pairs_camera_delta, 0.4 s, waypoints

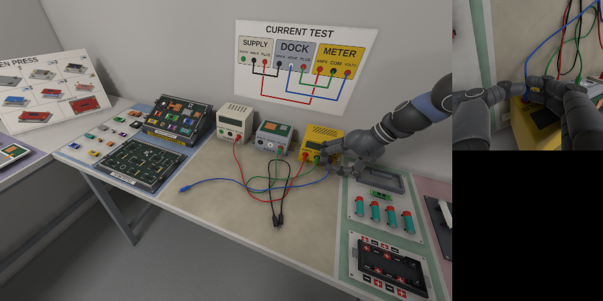R 346 54 684, -40 52 75, -81 -59 -2, 1, tips 0 -14 159, 15 6 161, -15 12 161. Camera 529, -1 -76 -65

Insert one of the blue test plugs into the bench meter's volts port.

position x=+5 y=-8 z=+8 rotation rx=+0.1 ry=+0.1 rz=+0.0 grip=-1 thumb thumb_x=+0 thumb_y=+22 thumb_z=-16 index index_x=+0 index_y=-19 index_z=-13 middle middle_x=+0 middle_y=-19 middle_z=-12
